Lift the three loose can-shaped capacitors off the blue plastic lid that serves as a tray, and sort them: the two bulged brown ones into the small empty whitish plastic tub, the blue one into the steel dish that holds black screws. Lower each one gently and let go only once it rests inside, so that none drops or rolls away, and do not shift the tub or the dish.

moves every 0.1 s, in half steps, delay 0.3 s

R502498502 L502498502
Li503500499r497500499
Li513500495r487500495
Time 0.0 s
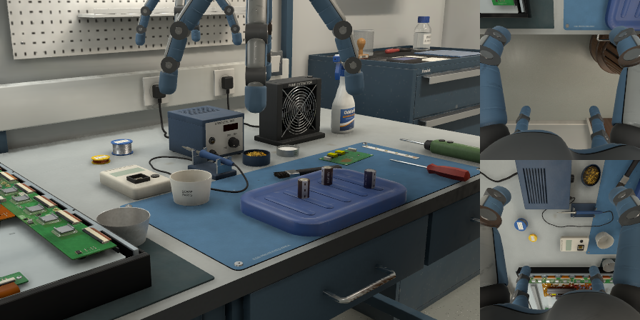C516 R472524569500600500493500400196t500390679i609500679m500609679r391500679e556466630 L507527414500600500507500600196t500610679i610500679m500390679r390500679e578467338

Li523500489r477500489
Li525500486r475500486
Li523500484r477500484
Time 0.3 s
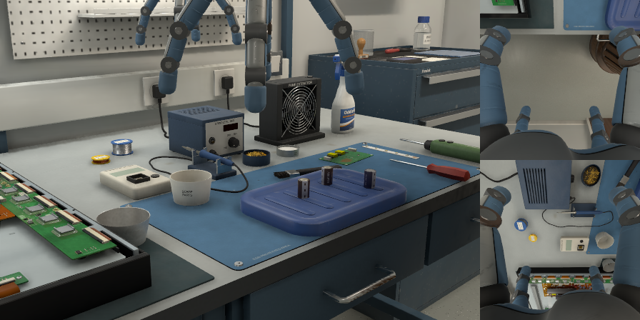C516 R472523569500600500493500400196t500390679i609500679m500609679r391500679e556466630 L507526414500600500508500600196t500610679i611500678m500390679r389500678e578467338

Li515500488r485500488
Li510500492r490500492
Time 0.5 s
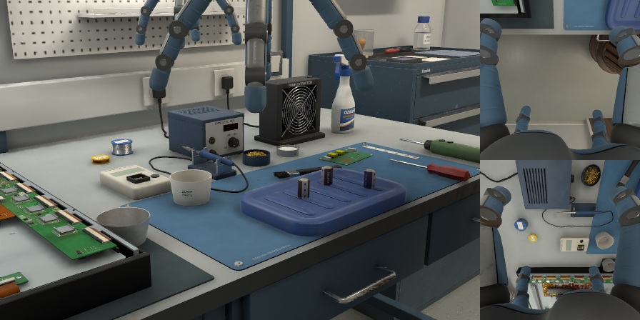C516 R472523569500600500493500400196t500390679i609500679m500609679r391500679e556466629 L507527414500600500508500600196t500610679i626500672m500390679r374500672e577467338

hold
Lt500499500
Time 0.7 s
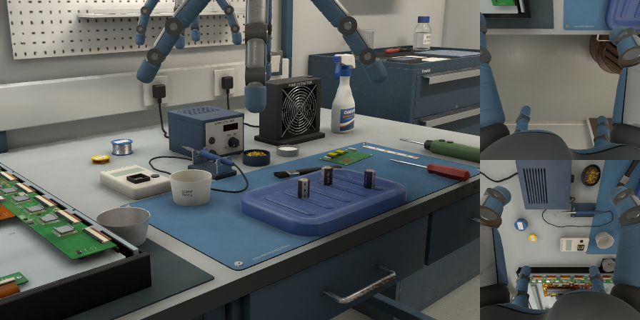C516 R472523569500600500493500400196t500390679i609500679m500609679r391500679e556466629 L507527414500600500508500600196t500610679i639500663m500390679r361500663e577467338

R504500504 L507502507500502500500t500494500m500506500
R505500510500502500500 L512508519500504500500t500489500m500512500
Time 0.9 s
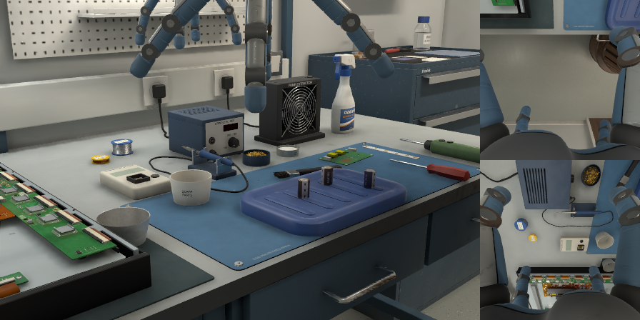C516 R472523569500600500493500400196t500390679i609500679m500609679r391500679e556466629 L507527414500600500508500600196t500610679i646500658m500390679r354500658e577467338

R505498516 L517514537500508502500t500489500m500512500
R506498522500504500500 L523520554500512502500t500491500m500511500
R506498526 L530528570500516502500t500494500m500511500
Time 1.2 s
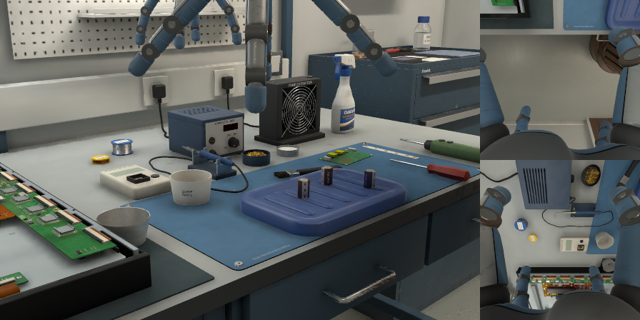C516 R472524569500600500493500400196t500390679i609500679m500609679r391500679e556466630 L507527415500600500508500600196t500608679i646500657m500392679r354500657e577467338

R506500526500504500500 L535534579500520502500t500495500m500511500e460516524
R506500524500504500500e507500507 L538536583502520502500t500495500m500511500
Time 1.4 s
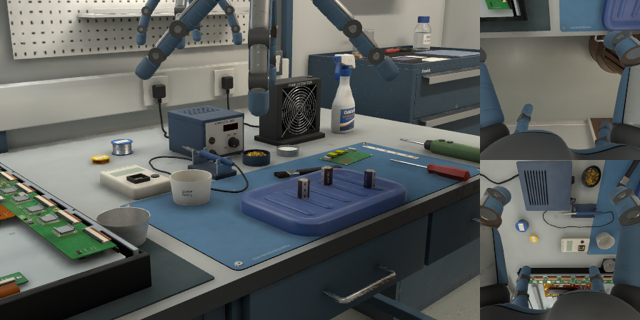C516 R472523570500600500492500400196t500390679i609500679m500609679r391500679e557466630 L509529418500600500511500599179t500599679i646500657m500401679r354500657e576469338

R506498526500504500500 L540536585502520502500t500493500m500511500e453526534
R506496526500504502500 L540536585502520502500t500492500m500511500e448534543
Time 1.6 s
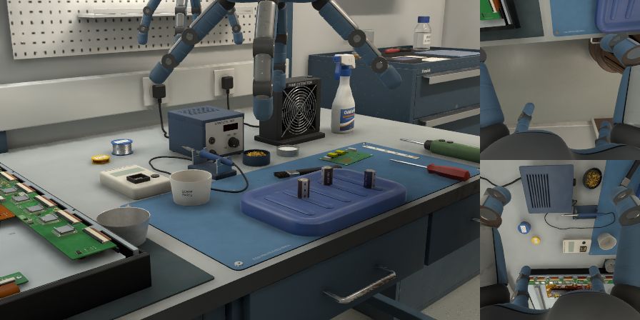C516 R472523573500600500490500400196t500390679i609500679m500609679r391500679e558467632 L512532426499600500517500599169t500595679i646500657m500407679r354500657e572471341

R508502523500504500500 L540540585502520502500t500492500m500511500e446534547
R506496524500504500500 L538536585502520502500t500492500m500511500e446528549
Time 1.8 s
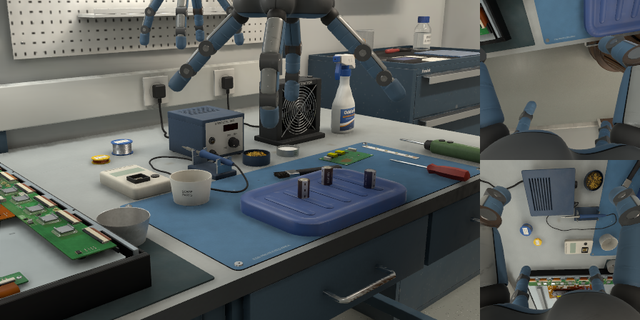C516 R473524576500600500489500401196t500390679i609500679m500609679r391500679e559467633 L516536435498600501525500597159t500592679i646500657m500414679r354500657e568472344

R506498526500504500500 L538536585502520502500t500492500m500512500e446530551
R506498526500504500500 L540536585502520502500t500492500m500512500e447530555
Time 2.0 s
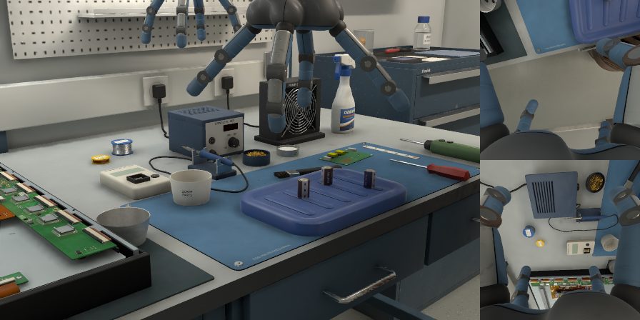C516 R473524578500600500487500401196t500390679i609500679m500609679r391500679e561467635 L520541444498600501532500595147t500587679i646500657m500420679r354500657e562475348

R506498524500504500500 L538536583502520502500t500492500m500512500e447528561
R508498521500504500500 L538538583502522502500t500492500m500512500e448526567
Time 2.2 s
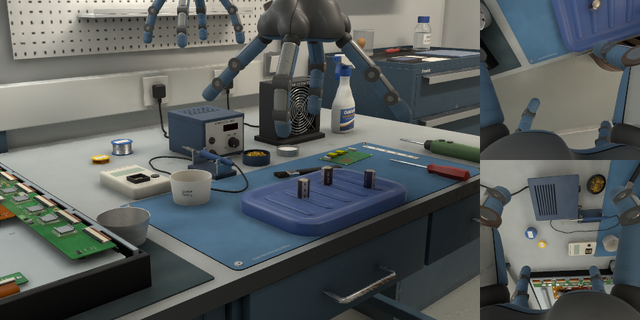C516 R474524581500600500485500401196t500390679i609500679m500609679r391500679e562467636 L524545454497600502539500592136t500582679i646500657m500426679r354500657e556478353

R508498523500504500500 L540538583502522502500t500491500m500512500
R506498524500504500500 L540536583502520502500t500489500m500513500
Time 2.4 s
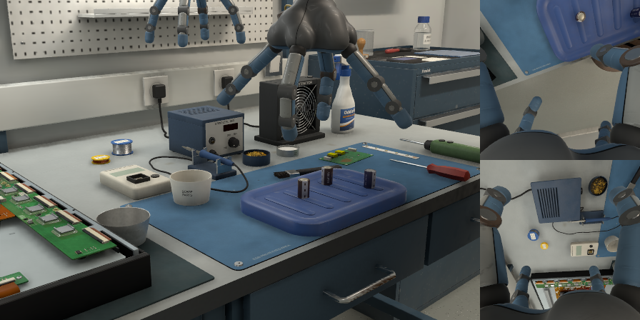C516 R474524584500600500484500401196t500390679i609500679m500609679r391500679e563467637 L528549463496600502546500589124t500577679i646500657m500434679r354500657e550481360

R506498524500504500500 L538536583502520502500t500488500m500513500
R506500522500504500500 L538538583504520504500t500488500m500513500e461528580
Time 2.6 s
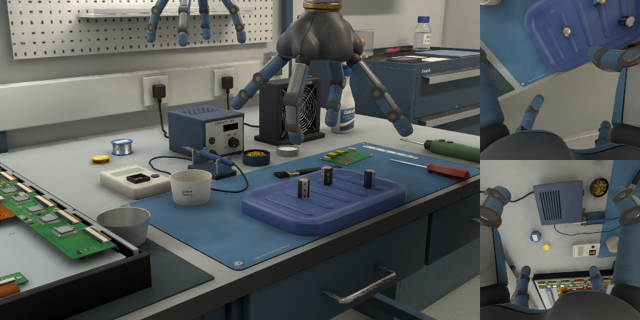C516 R475524586500600500482500402196t500390679i609500679m500609679r391500679e565467638 L532554473496600503554500584113t500572679i646500657m500440679r354500657e544483367

R506500522500506500500 L538538583504520504500t500487500m500513500e465528581
R506498522 L535532575502518502500t500487500m500513500e471528577
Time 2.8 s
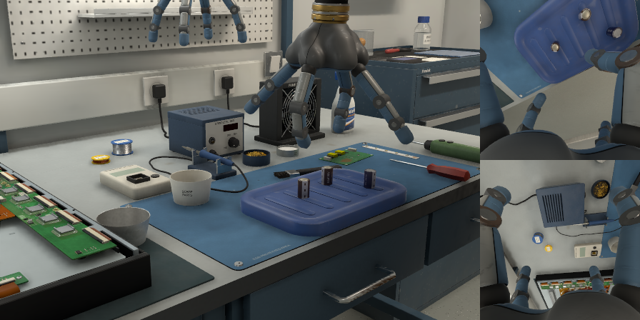C516 R475523589500600500481500402196t500390679i609500679m500609679r391500679e566467640 L536558482496600503560500580099t500566679i646500657m500448679r354500657e539487376

R508496521500504500500 L532530567502516502500t500487500m500513500e476522570
R508498517 L525524552502514502500t500487499m500513499
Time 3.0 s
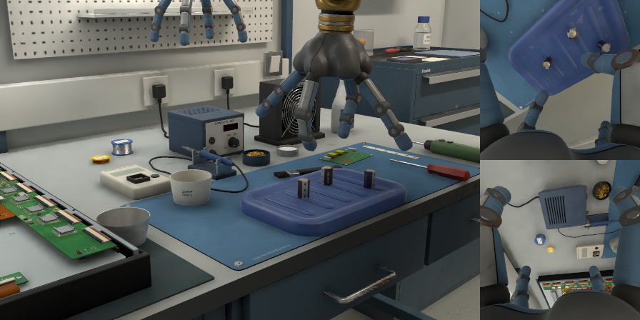C516 R475524592500600500479500402196t500390679i609500679m500609679r391500679e567467641 L540562492495600504566500575084t500558679i646500657m500455679r354500657e534490385

R505498512502502500500 L519516534502510502500t500487499m500514499
R503498506 L512508517t500487500m500513500
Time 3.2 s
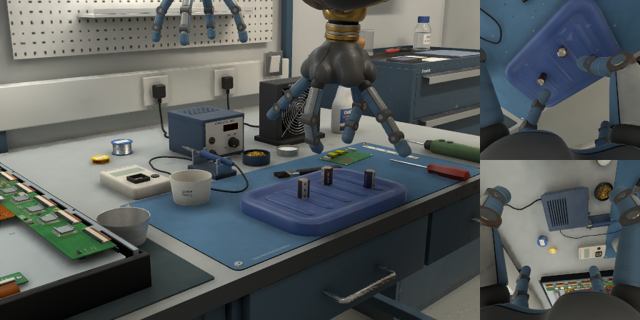C516 R476524595500600500477500403196t500390679i609500679m500609679r391500679e568467642 L543566501495600505571500570068t500550679i646500657m500463679r354500657e530493395

Lt500489500m500511500
Lt500489500m500506499
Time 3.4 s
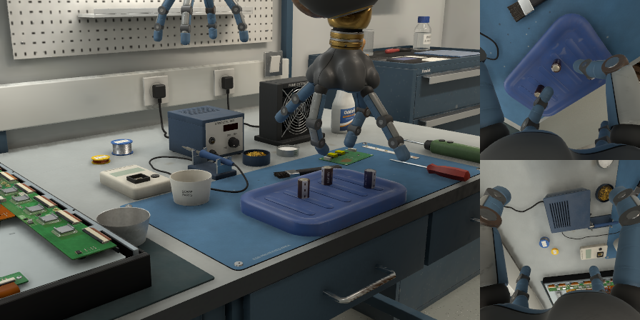C516 R476524597500600499476499403196t500390679i609500679m500609679r391500679e570468643 L546569507494600506575501566053t500542679i646500657m500470679r354500657e528495402

Lt500488500m500504499
L502498500t500488500
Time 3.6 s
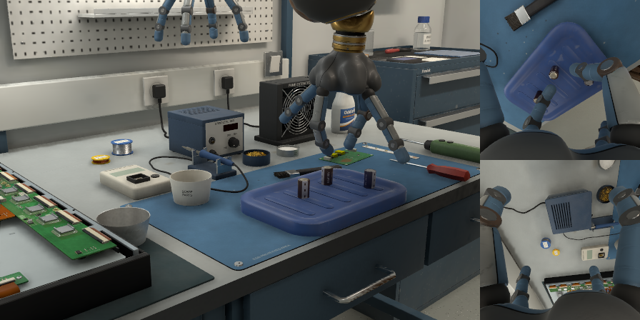C516 R477524598500600500476500403196t500390679i609500679m500609679r391500679e570467643 L547570510494600506576501565037t500534679i646500657m500478679r354500657e527496404

Lt500497498i499500501m500507497r501500501
R504496498 Lt500489492i494500505m500521487r506500505
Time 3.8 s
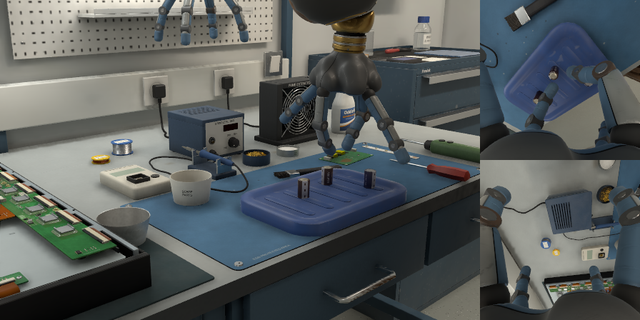C516 R477524598500600500476500403196t500390679i609500679m500609679r391500679e570467643 L547570510494600506576500565025t500528679i646500657m500483679r354500657e528496404

R504494496 L502498498t500498499i499500500m500502499r501500500
Lt500489496i497500503m500510494r503500503
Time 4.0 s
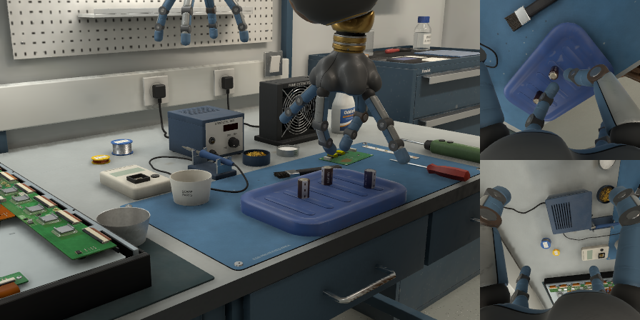C516 R477524598500600500476500403196t500390679i609500679m500609679r391500679e570467643 L547570510494600507576500565016t500520679i646500657m500484679r354500657e528496404

Lt500483491i493500505m500517487r507500505
R504498498 L502498498t500476484m500529475
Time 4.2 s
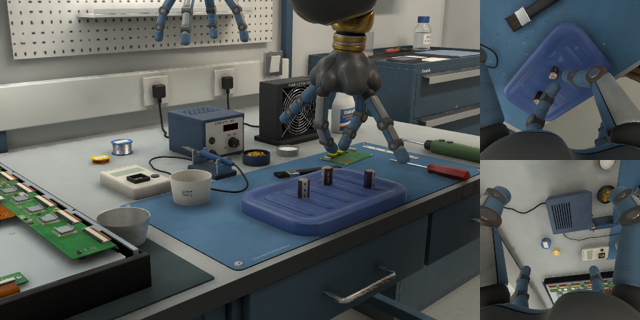C516 R477524598501600500476500403196t500390679i609500679m500609679r391500679e570467643 L547570510494600506576500565007t500517676i645500659m500491675r355500659e527496404

Lt500505504i503500497m500489506r497500497
L500500498t500507504i509500492m500491505r491500492
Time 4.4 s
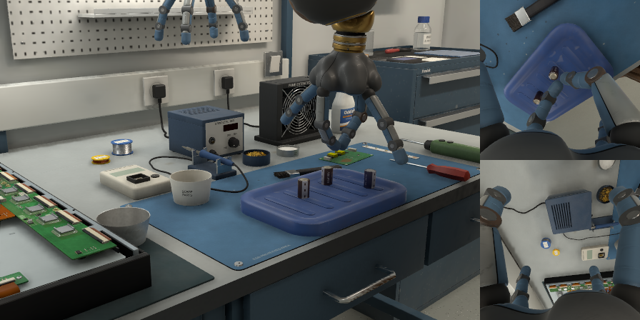C516 R477523598500600500476500403196t500390679i609500679m500609679r391500679e570467643 L547570510494600507576500565000t500513676i643500660m500494674r357500660e527496404

L491504495t500507503i509500493m500492504r491500493
L485508491t500504502i509500492m500492504r491500492
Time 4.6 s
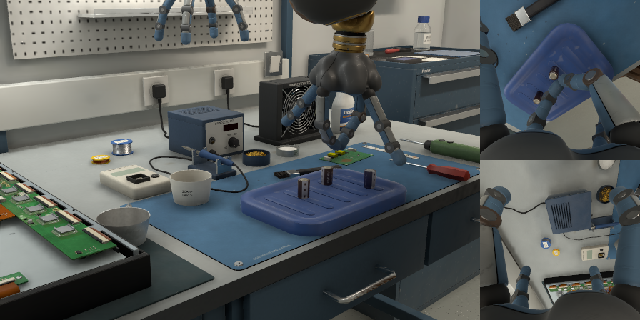C516 R477523598500600500476500403196t500390679i609500679m500609679r391500679e570467643 L547570510494600507576500565000t500509674i636500666m500496672r364500666e527496404

L483514491
L487518493t500500501i505500496m500497502r495500496
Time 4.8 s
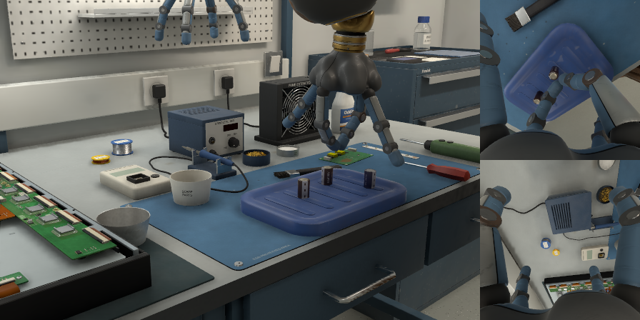C516 R477523598500600500476500403196t500390679i609500679m500609679r391500679e570467643 L547570510494600507576500565002t500512677i638500664m500491675r362500664e527496404

L494516497i504500497r496500497
L500510498t500499500i502500498r498500498
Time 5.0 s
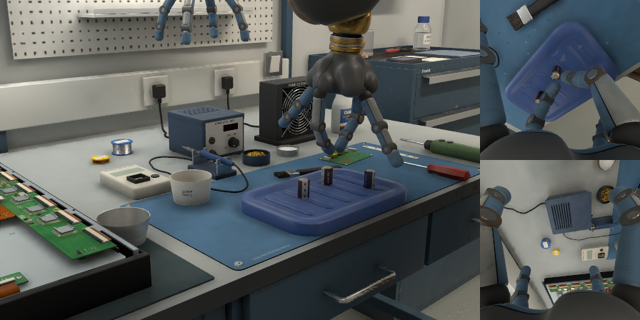C516 R477523598500600500476500403196t500390679i609500679m500609679r391500679e570467643 L545571509494600506576500565009t500516678i641500662m500487677r359500662e528496403

L504504498
hold
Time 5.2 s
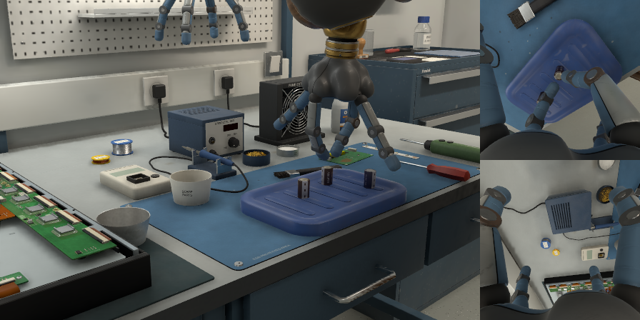C516 R477523598500600500476500403196t500390679i609500679m500609679r391500679e570467643 L544573509494600506576500565013t500516679i644500659m500484679r356500659e529497402

Li502500498r498500498
hold
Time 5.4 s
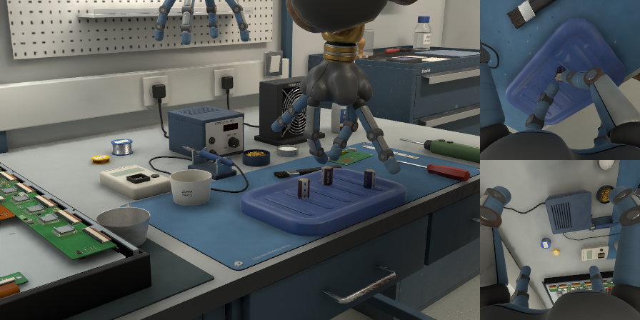C516 R477523598500600500476500403196t500390679i609500679m500609679r391500679e570467643 L543575509494600506576500565012t500516679i646500658m500484679r354500658e529498402

hold
hold
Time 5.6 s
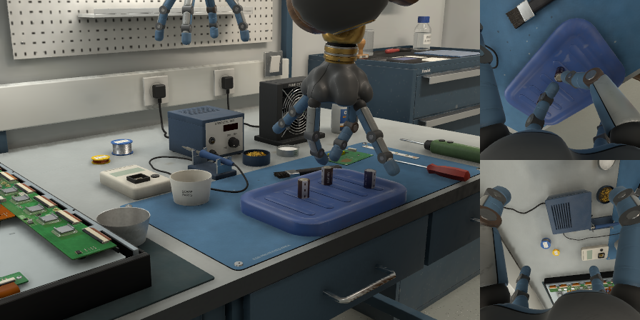C516 R477523598500600500476500403196t500390679i609500679m500609679r391500679e570467643 L543575509494600507576500565012t500515679i644500660m500484679r356500660e529498402

L502502500
L500506500
L500508500e498498502
L502508498
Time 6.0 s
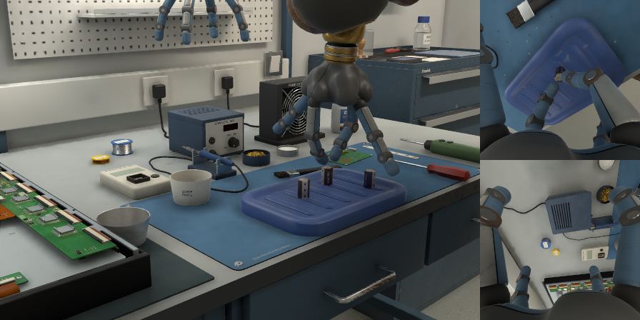C516 R477523598500600500476500403196t500390679i609500679m500609679r391500679e570467643 L543575509494600507576500565012t500516679i644500660m500484679r356500660e529498402

L502506498
L502506498
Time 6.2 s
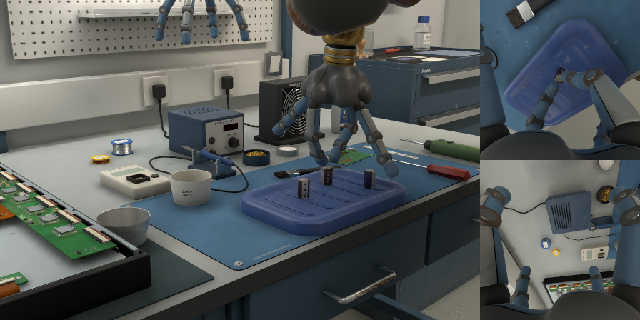C516 R477523598500600500476500403196t500390679i609500679m500609679r391500679e570467643 L543576509494600507576500565012t500515679i644500660m500484679r356500660e529499402

L502508498
L502510498
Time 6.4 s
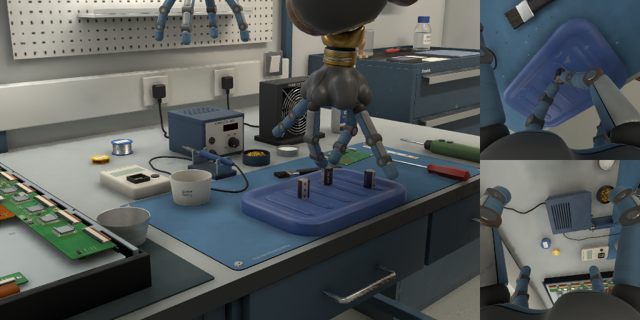C516 R477523598500600500476500403196t500390679i609500679m500609679r391500679e570467643 L543577509494600506576500565012t500515679i644500660m500484679r356500660e529498402

L502498498
hold
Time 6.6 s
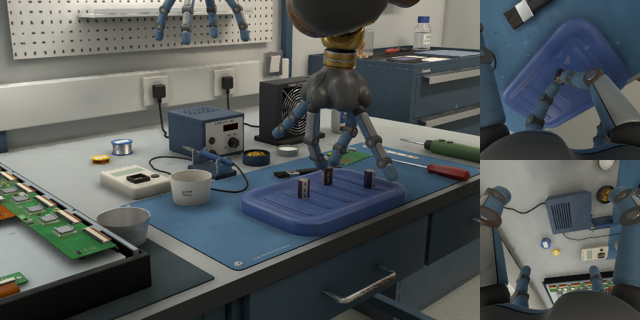C516 R477523598500600500476500403196t500390679i609500679m500609679r391500679e570467643 L543578509494600507576500565012t500516679i644500660m500485679r356500660e529499402

hold
hold
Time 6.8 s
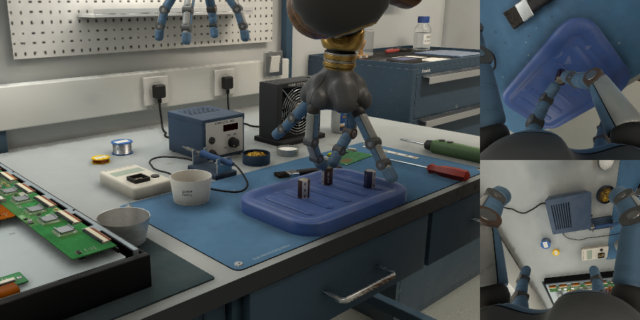C516 R477523598500600500476500403196t500390679i609500679m500609679r391500679e570467643 L543578509494600506576501565010t500516679i644500660m500486678r356500660e529499402

hold
hold
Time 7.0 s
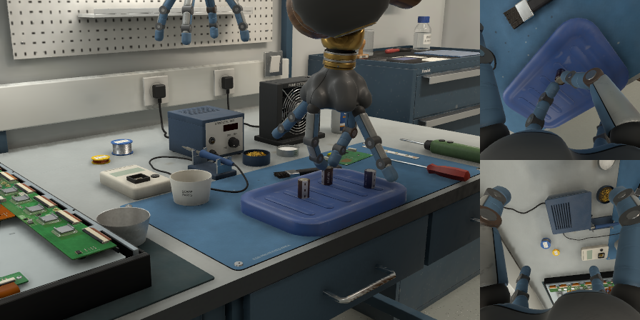C516 R477523598500600500476500403196t500390679i609500679m500609679r391500679e570467643 L543578509494600506576500565011t500516679i644500660m500485679r356500660e529499402

L504500496t500501500m500498500
L503500494t500504500m500495500
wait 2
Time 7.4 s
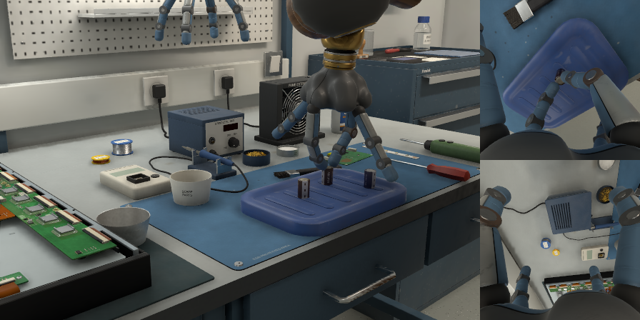C516 R477523598500600500476500403196t500390679i609500679m500609679r391500679e570467643 L543578509494600507576500565011t500516679i644500660m500485679r356500660e529499402

Lm500499500
hold
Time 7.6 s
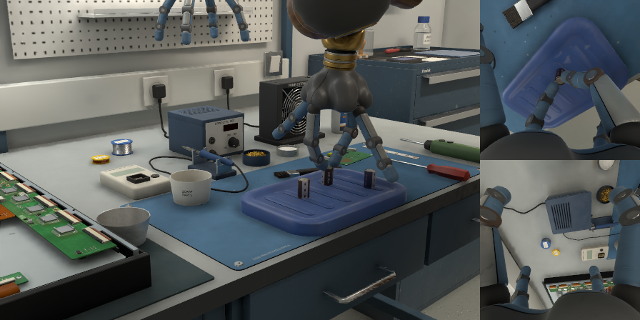C516 R477523598500600500476500403196t500390679i609500679m500609679r391500679e570467643 L543578508494600507576500565014t500517679i644500660m500484678r356500660e529499402

Lt500499500i502500498r498500498
Lt500495500m500505500
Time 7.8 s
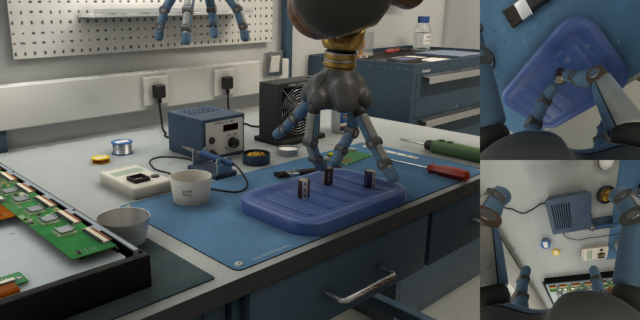C516 R477523598500600500476500403196t500390679i609500679m500609679r391500679e570467643 L543578508494600507576500565019t500519679i644500660m500480679r356500660e529499402

hold
Lt500495500
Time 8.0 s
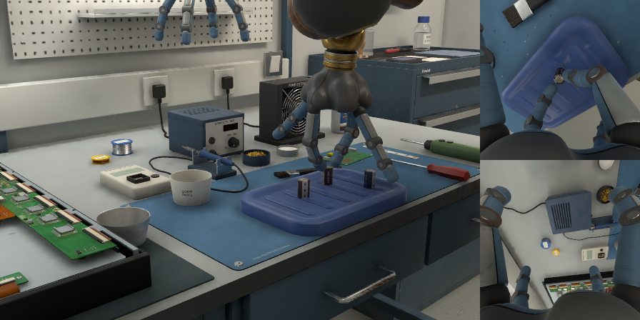C516 R477523598500600500476500403196t500390679i609500679m500609679r391500679e570467643 L543578508494600507576500565020t500519679i644500660m500480679r356500660e529499402

Lt500495500m500505500
Lt500495500m500505500
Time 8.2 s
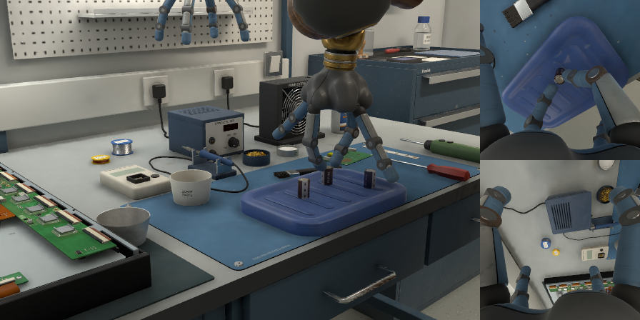C516 R477523598500600500476500403196t500390679i609500679m500609679r391500679e570467643 L543578508494600507576500565018t500518679i643500660m500481679r357500660e529499402

L502500498t500495500m500500499
Lt500494500m500499499
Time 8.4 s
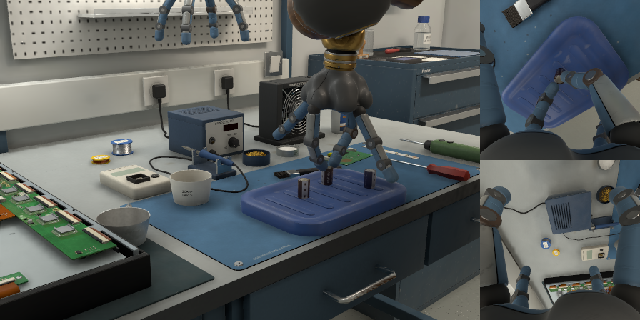C516 R477523598500600500476500403196t500390679i609500679m500609679r391500679e570467643 L543578508494600507576500565011t500515679i643500660m500484679r357500661e529499402

Lt500499499m500504498
Lt500498498i501500499m500509497r498500499
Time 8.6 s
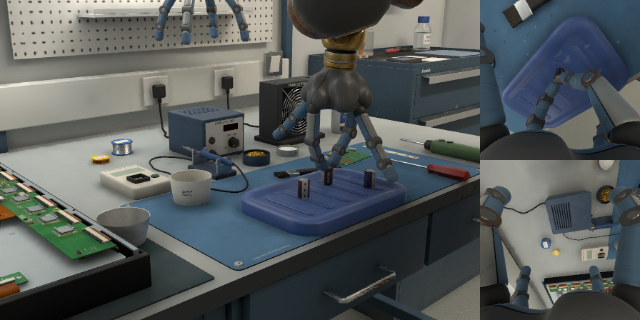C516 R477523598500600500476500403196t500390679i609500679m500609679r391500679e570467643 L543578508494600507576500565008t500512679i643500660m500485680r357500661e529499402

Lt500495495i497500502m500515493r503500502
Lt500492495i493500505m500515492r507500506
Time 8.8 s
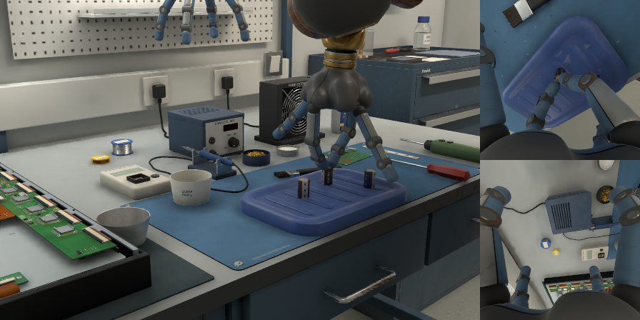C516 R477523598500600500476500403196t500390679i609500679m500609679r391500679e570467643 L543578508494600507576500565003t500508679i643500660m500486678r357500661e529499402

Li492500506r508500506
Li495500504r508500506
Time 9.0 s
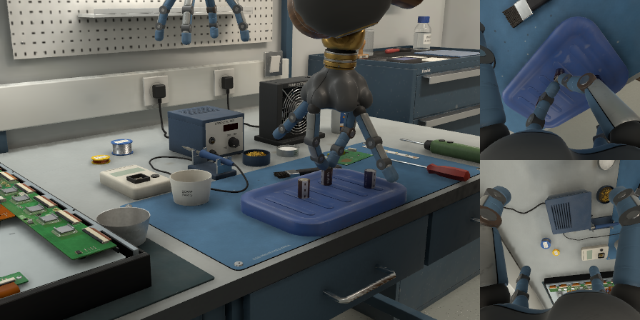C516 R477523598500600500476500403196t500390679i609500679m500609679r391500679e570467643 L543578508494600507576500565003t500509679i643500661m500487679r357500660e529499402

Li498500501r508500506
Lr508500505
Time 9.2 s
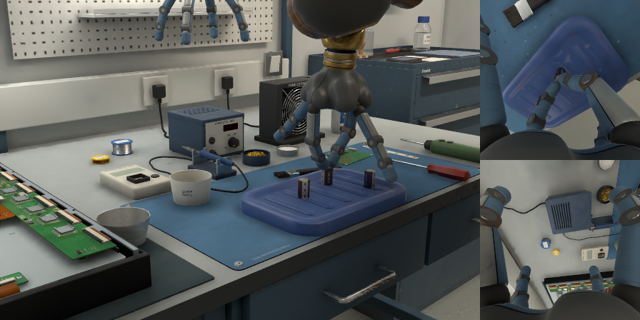C516 R477523598500600500476500403196t500390679i609500679m500609679r391500679e570467643 L543578508494600507576500565002t500510678i637500666m500488679r360500662e529499402

Lr508500505
Li502500499
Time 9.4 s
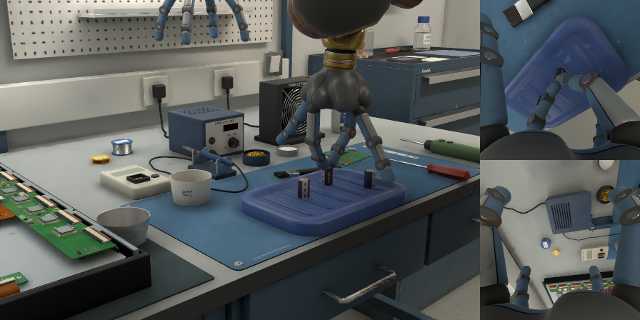C516 R477523598500600500476500403196t500390679i609500679m500609679r391500679e570467643 L543578508494600507576500565002t500510679i630500670m500488679r365500666e529499402

L502494498r506500503
L502482498
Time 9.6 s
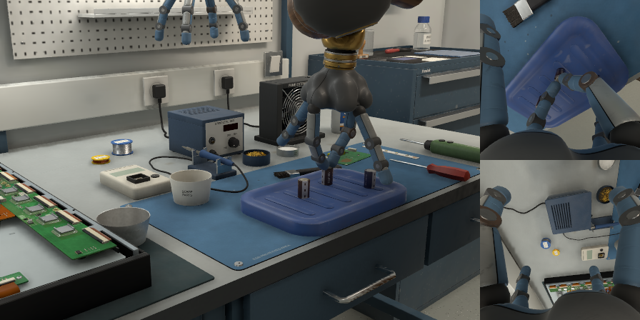C516 R477523598500600500476500403196t500390679i609500679m500609679r391500679e570467643 L543578508494600507576500565002t500510679i627500672m500488679r369500669e529499402

L500462498r505500503
L496444498r505500503e492468499
